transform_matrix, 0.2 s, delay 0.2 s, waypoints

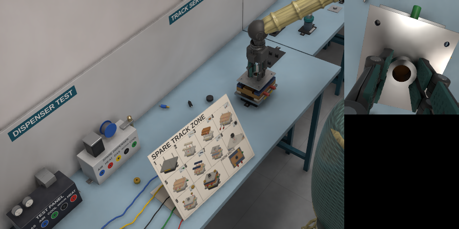R 701 -186 145, 0 0 -100, -98 -18 0, 35. Base. Camera -333 953 1440, 60 -38 -70, -62 -78 -11
matrix: 0.182 -0.983 0.003 0.701 -0.983 -0.182 0.001 -0.186 0.000 -0.003 -1.000 0.145; gripper: 0.035
base: 0.000 0.000 0.000

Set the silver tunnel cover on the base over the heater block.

matrix: 0.180 -0.984 0.001 0.701 -0.984 -0.180 0.000 -0.186 0.001 -0.001 -1.000 0.144; gripper: 0.026
